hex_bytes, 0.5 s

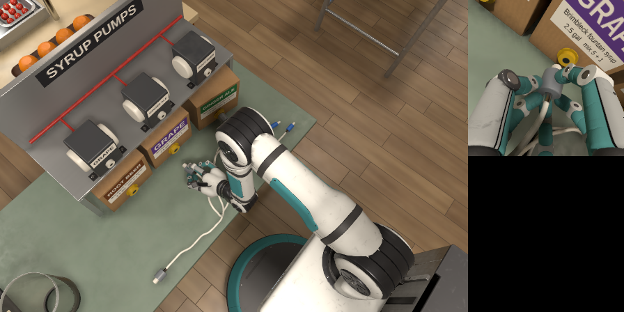R -90 1232 432, -67 53 52, 71 25 66, 21, tips 0 -21 146, 30 -9 147, 10 19 146, -8 10 143, -12 -4 142. Base. Camera 1321, 4 93 38, 100 -4 0

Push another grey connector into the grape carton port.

7F8924A4A74E8668AEF68800800800800800800800800800800800800800800800800800800
